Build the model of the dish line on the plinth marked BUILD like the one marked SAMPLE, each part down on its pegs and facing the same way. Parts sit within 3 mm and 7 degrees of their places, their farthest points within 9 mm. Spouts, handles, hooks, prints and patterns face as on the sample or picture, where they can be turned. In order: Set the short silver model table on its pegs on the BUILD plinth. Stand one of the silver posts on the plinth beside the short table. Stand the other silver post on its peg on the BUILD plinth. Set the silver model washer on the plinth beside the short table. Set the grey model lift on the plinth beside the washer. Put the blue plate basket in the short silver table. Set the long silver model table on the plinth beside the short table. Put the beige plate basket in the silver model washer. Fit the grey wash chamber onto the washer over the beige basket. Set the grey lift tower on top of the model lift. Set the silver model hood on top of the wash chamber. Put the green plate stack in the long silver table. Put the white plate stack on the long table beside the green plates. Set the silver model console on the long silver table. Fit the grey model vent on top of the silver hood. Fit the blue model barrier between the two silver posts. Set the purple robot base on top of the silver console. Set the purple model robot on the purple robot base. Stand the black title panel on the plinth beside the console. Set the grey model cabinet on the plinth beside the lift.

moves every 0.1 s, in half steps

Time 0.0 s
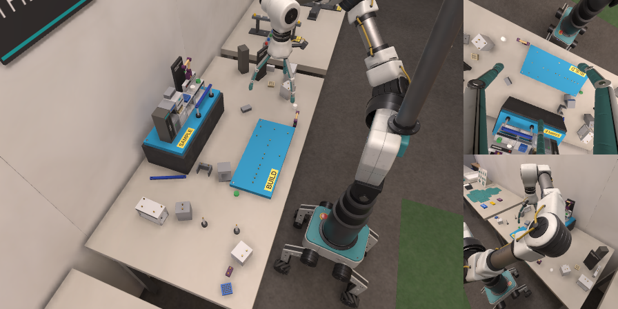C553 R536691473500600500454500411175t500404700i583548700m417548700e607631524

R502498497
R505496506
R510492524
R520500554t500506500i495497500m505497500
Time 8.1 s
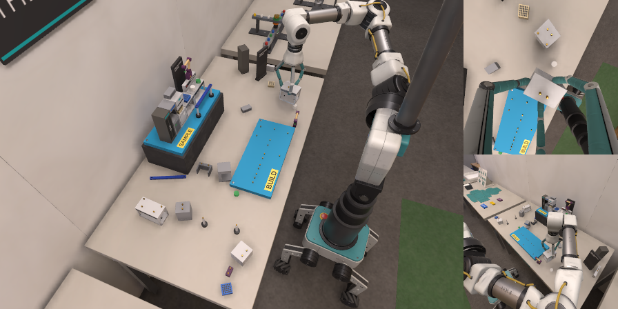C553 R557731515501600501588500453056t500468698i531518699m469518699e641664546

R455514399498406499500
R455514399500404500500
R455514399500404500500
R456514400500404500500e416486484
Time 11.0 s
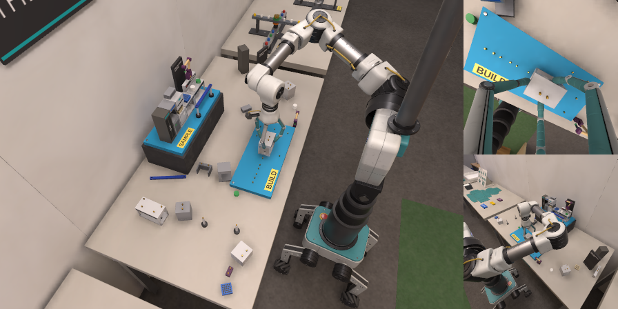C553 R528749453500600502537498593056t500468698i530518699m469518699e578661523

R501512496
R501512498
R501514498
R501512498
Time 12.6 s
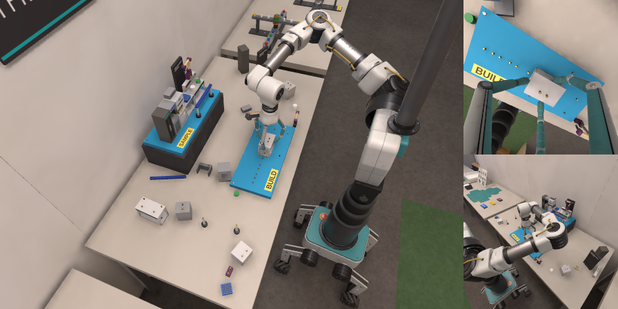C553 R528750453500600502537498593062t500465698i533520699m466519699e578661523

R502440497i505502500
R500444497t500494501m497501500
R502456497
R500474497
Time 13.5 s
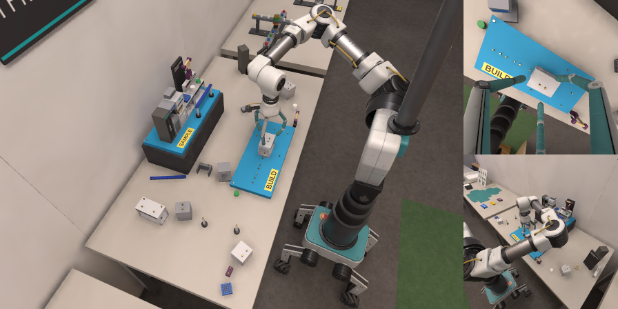C553 R528739453500600502537498593075t500456699i538522699m462522699e580656523

B502516512
B504528520
B505539527
B506549534
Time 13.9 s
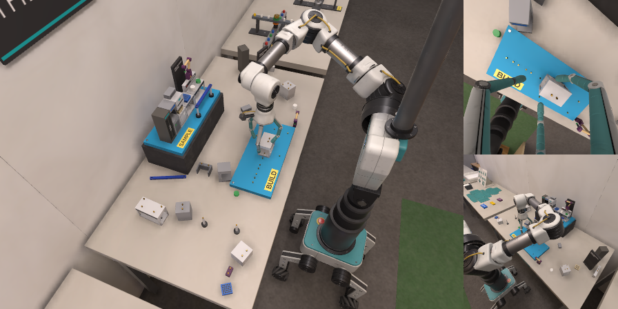C553 R520739440500600501532499595075t500456699i538522699m462522699e566656510

B506556539
B506560543
B507563546
B507565548
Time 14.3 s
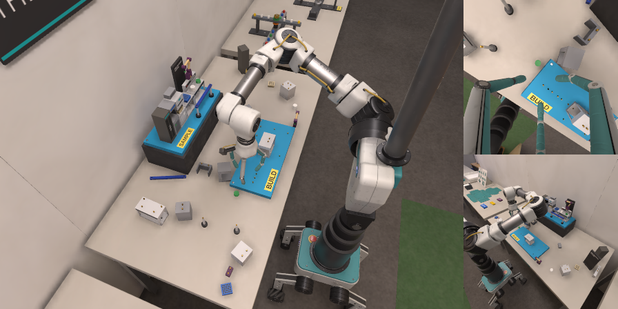C553 R504739407500600502522498598075t500456699i538522699m462522699e539656479

B507565548
B506562546
B506558542
B506552538
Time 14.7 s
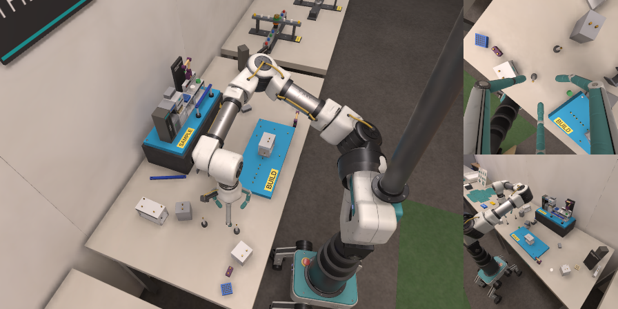C553 R488739362500600502506498600075t500456699i538522699m462522699e515656445

B505543532
B504533525
B503523517
B502512508
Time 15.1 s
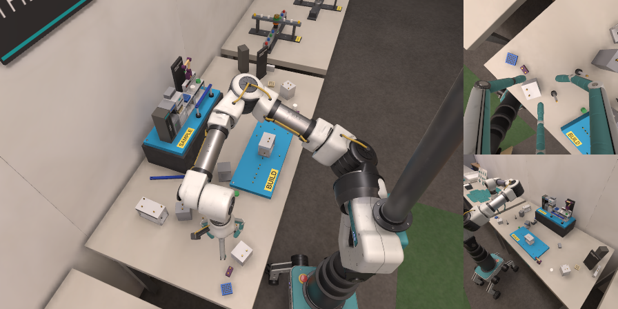C553 R483739338500600502498498600075t500456699i538522699m462522699e504656424

hold
hold
hold
hold
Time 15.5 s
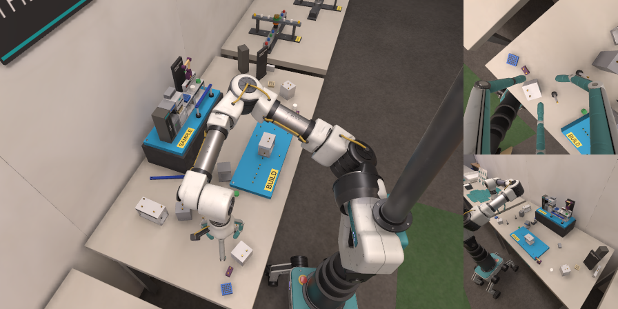C553 R483739339499600501498499600075t500456699i538522699m462522699e504656424

hold
hold
hold
hold
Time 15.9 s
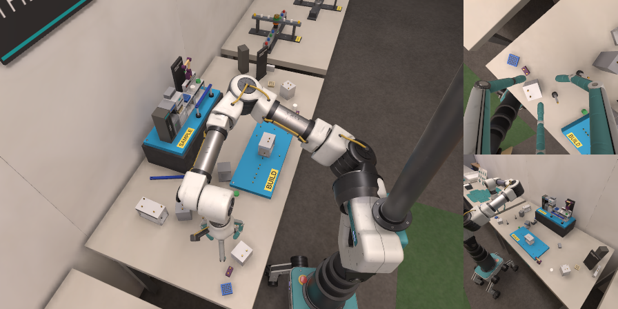C553 R483739338500600502498498600075t500456699i538522699m462522699e503656422

hold
hold
R503490502
R507484507t500503500i498499500m502499500
R514484525t500508500i493496500m507496500
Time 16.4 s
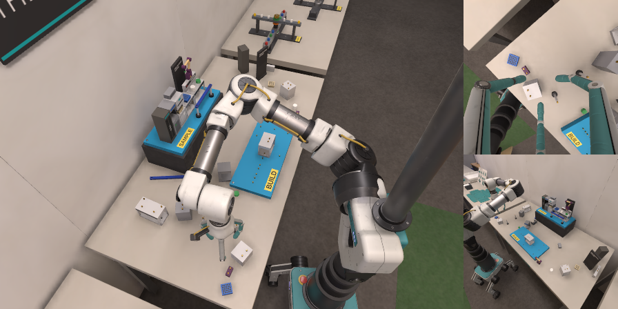C553 R483738338500600502498498600075t500457699i538522699m462522699e504656423

R521494542500502500500t500512500i490494500m510494500
R530508561500504500500t500512500i490494500m510495500
R535522572498506499500t500512500i490494500m510495500
R537532576498506499500t500511500i490494500m510495500
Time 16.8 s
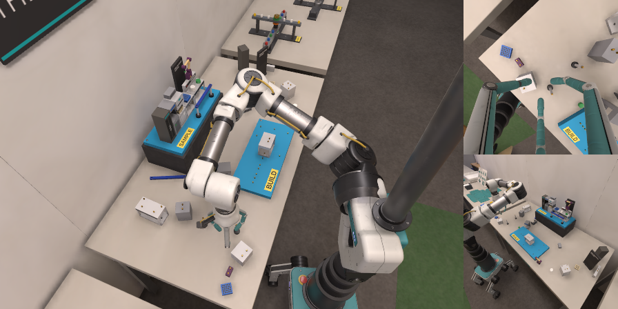C553 R488739348499600501500499600045t500473699i525515699m474515699e509657433

R535538574498508499500t500505500i496498500m508495500e551528576
R530540561t500503500i496498500m503498500
R525538545t500502500
R516534526t500508498i491495498m507496498
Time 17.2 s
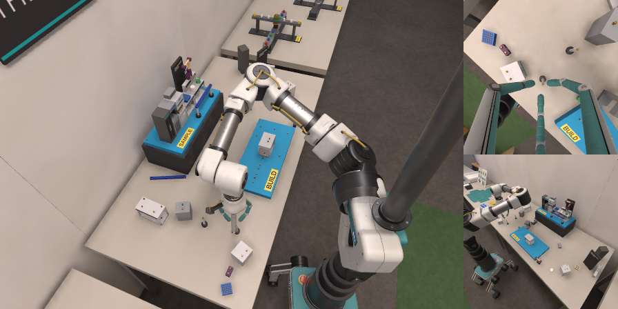C553 R493746360500600500503500600030t500479699i519511699m481511699e517662445

R509526511t500501500i499499500m501499500
R503514502t500498501m500500501
Rt500496501
hold
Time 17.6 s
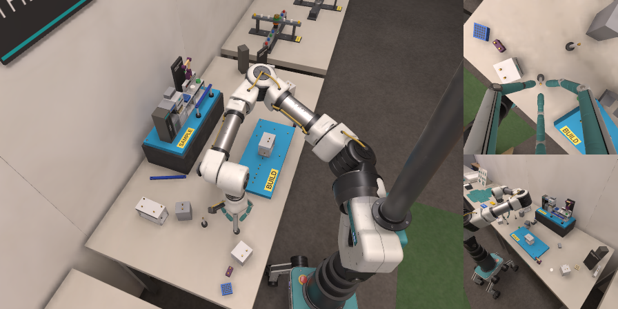C553 R494750362500600500503500600028t500480699i517510699m482510700e518664446

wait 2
R504518498500502500500
R504540498
R504566498500502500500
R501576498e492536504
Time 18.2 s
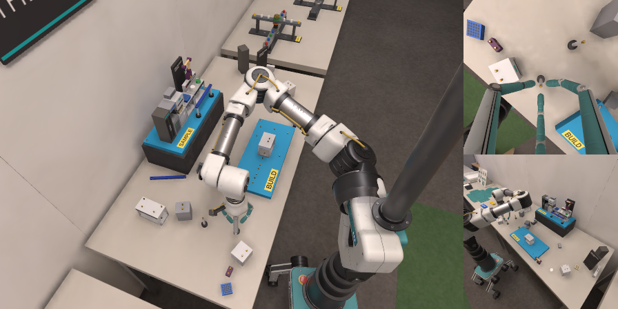C553 R494754362500600500504500600028t500480699i517510699m482510700e517667446

R501568498e493530503
R501550498
R502526497
hold
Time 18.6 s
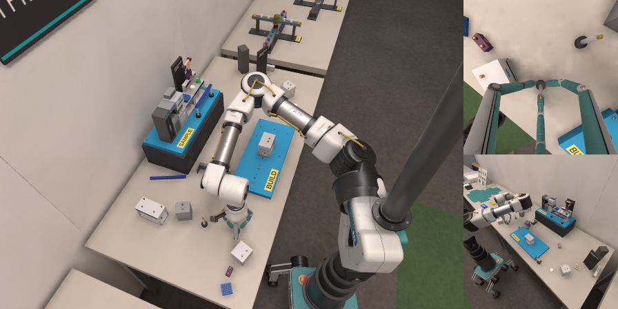C553 R494766362500600500505500600028t500480699i517510699m482510700e515671445

hold
Rt500502500i498499500m503498500
Rt500505500i496498500m505497500
hold
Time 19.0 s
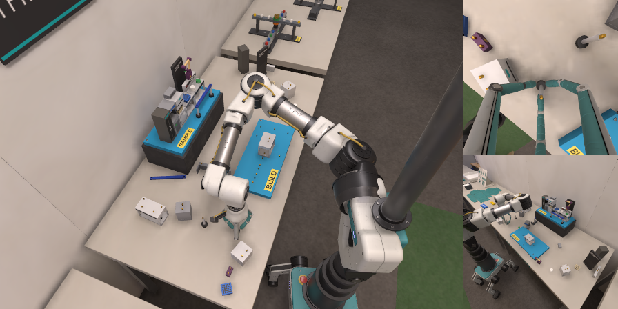C553 R494767362500600500505500600023t500482699i516509699m485509700e515671445

Rt500505500i497498500m505497500
Rt500505500i497498500m505497500
Rt500505500i497498500m505497500
Rt500505500i497498500m505497500
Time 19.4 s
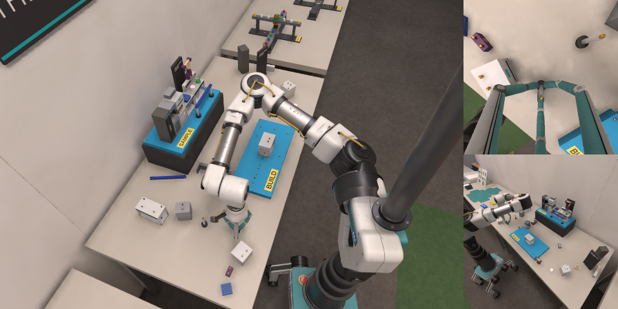C553 R494767362500600500505500600010t500489699i512506699m491505700e515671445

R501498498t500505500i497498500m505497500
Rt500505500i496498500m505497500
Rt500503499i496498499m505497498
Rt500510495i486492494m514492493
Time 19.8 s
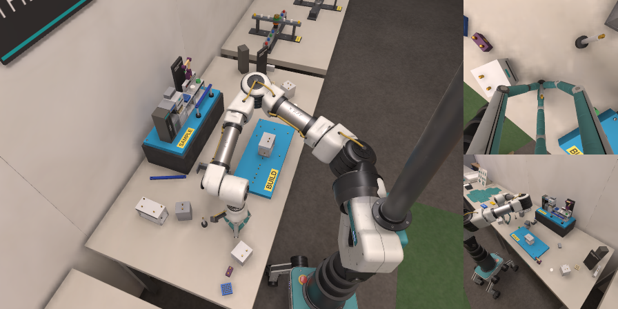C553 R494766362500600500505500600006t500492700i510506700m494504701e515671445

Rt500517492i478487489m522487488
Rt500518492i476486488m523487487
hold
Ri476486488m522489489
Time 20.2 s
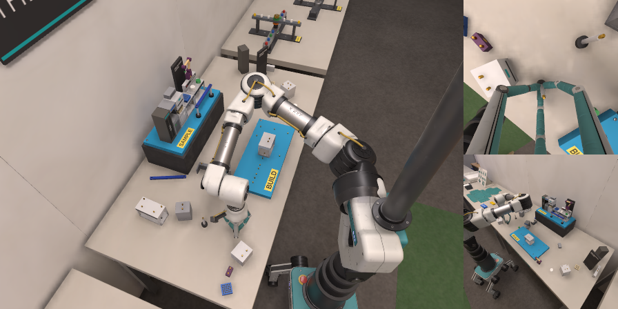C553 R494767362500600500505500600002t500494698i510506699m495502699e515671445

Rt500516494i477486489
hold
hold
R509484511
R519470526500502500500i476486488m523490489
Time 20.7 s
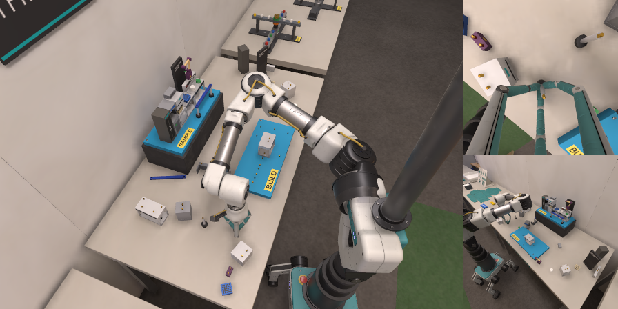C553 R495765363500600500505500600002t500494698i510505699m495502699e515671446

R537458558500508500500
R554454586500518500500
R569454613501534498500e637502601
R578456625502546497500
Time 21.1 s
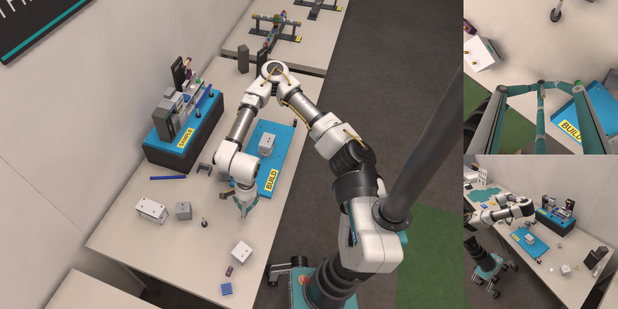C553 R503759377500600500515500599002t500494698i510506699m495502699e532670459

R582460630505554496500
R582462630505558496500t500515494m523491489
R582462630507560497500
R580464632507560497500
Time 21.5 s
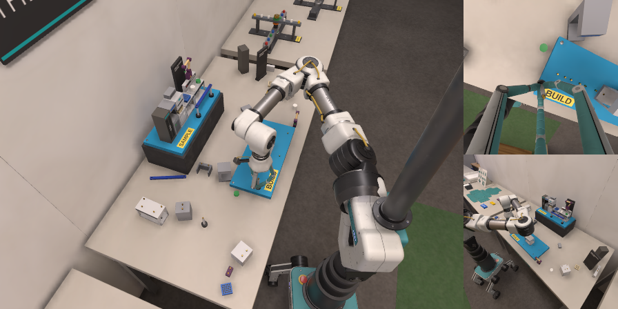C553 R517752401501600501548498588002t500494698i510505699m496502699e564678474

R582466633507560497500
R582470633507558497500e690594499
R582480633507554497500e679594481
R580494632506548499500e672574463
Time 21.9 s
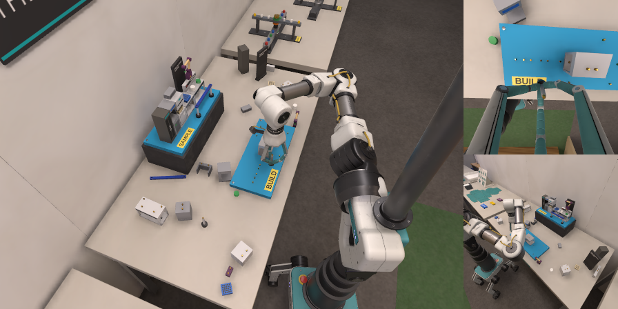C553 R532747425503600503576496565002t500494698i510505699m496502699e598693475

R573524618507534497500i476485487m523492489e659538457
R563546602506520499500e639498454
R541556566506508499500e597474464
R523552534
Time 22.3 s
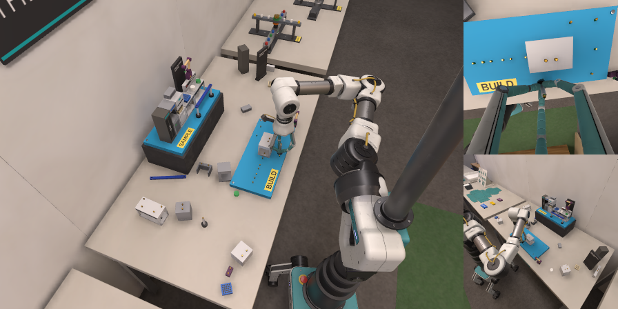C553 R544755445504600504585495552003t500494698i512503699m498505698e623696467

R505532511i473488487m521490490
Rt501511496i475493490m515490493
R501502498t501505499i475502492m505487496
Rt500503500i485506499m502485497
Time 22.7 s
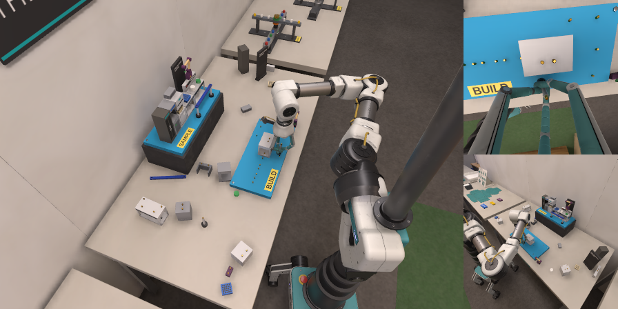C553 R544758446504600505585494552008t500504695i502487692m512508694e626695467

Rt500503500i489508500m502485497
Rt500504499i489507500m503484497
Rt500506498i488507499m504484496
R501496496t500506498i488507498
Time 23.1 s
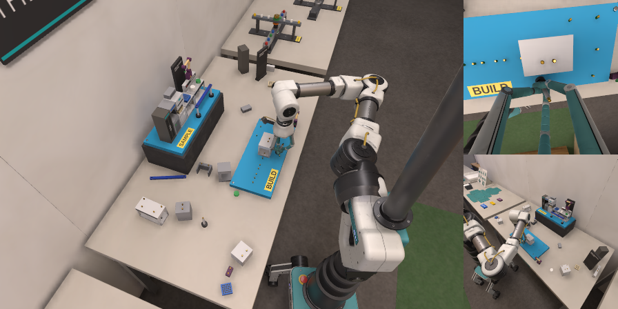C553 R544758445504600505585494552011t500506695i499486693m514506695e626695467

Rt500506498i488507498
Rt500503500i493510501m497487498
Rt500499501i497512502m493489500
Rt500496502i500514504m490491502
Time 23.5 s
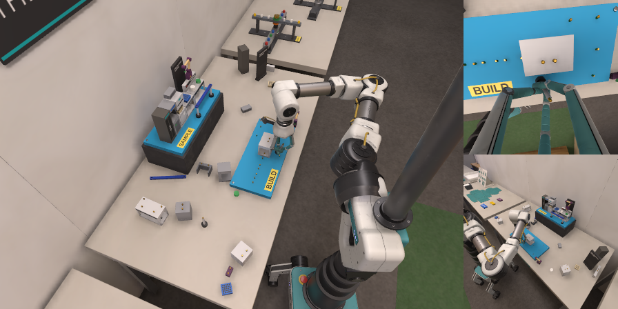C553 R544758445504600505585494552011t500506696i499486694m514507695e626695467

Rt500495503i501514505m488492503
Rt500497502i499513504m491490502
R500496497500500493500t500494502i502515504m488492502
R497496493504500478500t500493502i503515504m487493502
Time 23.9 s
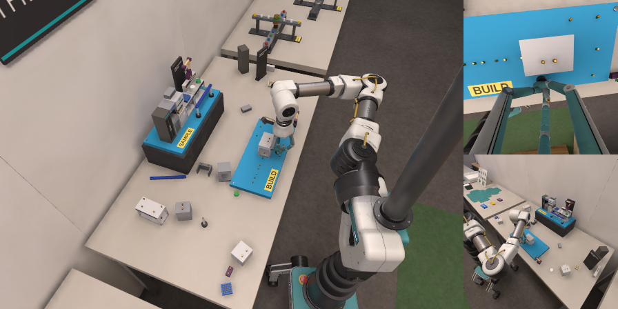C553 R544758445506600505585492552006t500504697i501487695m508508698e625695467

R496498492504498466500
R494502491508498459500t500510497i485505496m512481493
R496504492508500459500t500510496m512481493
R497506493508500459500t500510496m511481493
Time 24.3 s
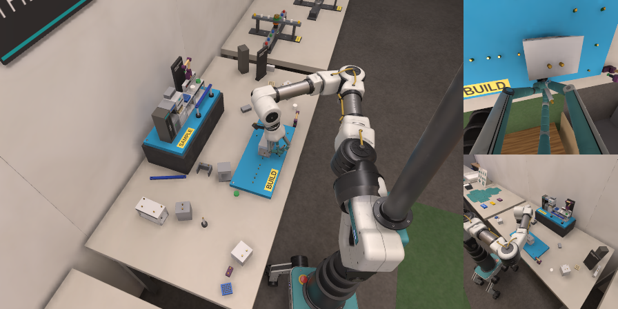C553 R544758444530595509580469552008t500505697i499487695m511507697e606690474

R497504493506500467500t500511495i484503494m511480491
Rt500513493i481501492m513479489
Rt500491503i504513504m481498505
R504498498
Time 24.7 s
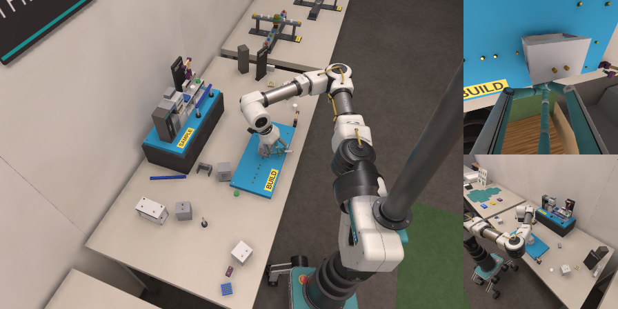C553 R545759444541591511576460551011t500507696i500488695m517503693e595688476

hold
R501498498
hold
hold
